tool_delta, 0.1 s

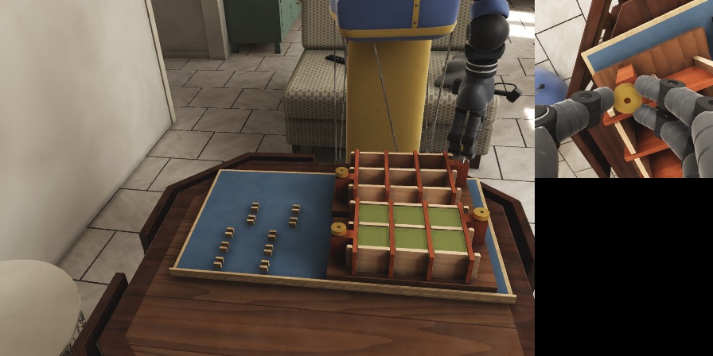R 410 602 950, 0 100 0, -61 0 -79, 18, tips 0 -20 176, 15 20 178, -15 21 178. Camera 1493, -5 57 82, 100 8 0

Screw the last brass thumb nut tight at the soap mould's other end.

R500501500499500500485t500505498i500494498m500496499
